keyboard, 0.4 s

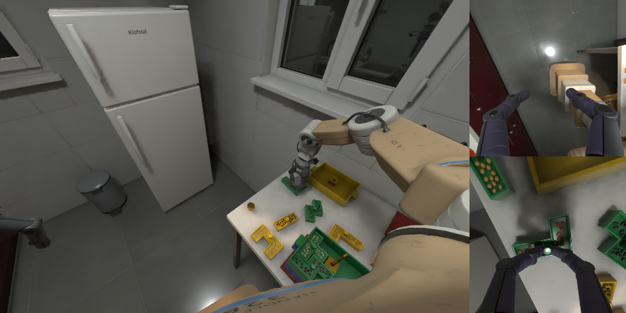R 287 639 490, 0 100 0, 34 0 -94, 9, tips 0 -13 145, 0 12 146. L -379 312 93, 0 100 0, 90 0 44, 59, tips 0 38 146, 0 -38 146. Base. Head -26 43. Camera 1478, 0 68 73, 100 0 0

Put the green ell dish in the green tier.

R> a7 r35 s8 q3 x9
